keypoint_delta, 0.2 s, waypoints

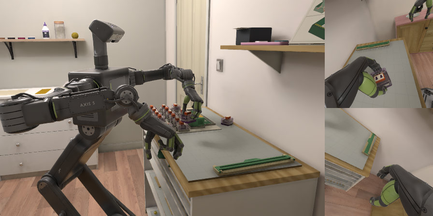R -4 339 739, 0 100 0, 100 0 6, 67, tips 14 6 125, 24 88 126, 7 88 125, -10 41 66, -21 39 59. L 125 341 1198, -26 94 -20, -64 -1 77, 47, tips 15 -14 124, 24 -76 125, 6 -76 125, -10 -43 56, -22 -42 51. Base. Camera 1339, 0 24 97, 100 1 0

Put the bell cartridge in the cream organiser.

R500500500496500500505500501t500500500i500500500m500500500r500500499l500500500 L497499556510501485497503513t502479497i499510498m500509498r500500500l500500500 B500500500
